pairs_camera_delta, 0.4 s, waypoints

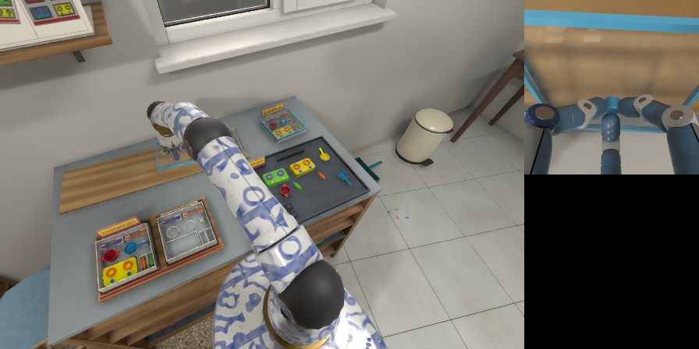R -339 -105 977, -14 31 94, -98 -20 -8, 8, tips 0 -14 144, 12 9 145, -7 3 142. Base. Camera 781, 0 -61 -79

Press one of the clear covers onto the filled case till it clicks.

position x=-13 y=+20 z=-89 rotation rx=+0.3 ry=+0.0 rz=+0.0 grip=-8 thumb thumb_x=+0 thumb_y=+7 thumb_z=-3 index index_x=-10 index_y=-10 index_z=-6 middle middle_x=+5 middle_y=-1 middle_z=-2 | base forward=+0 left=+0 turn_left=+0.0
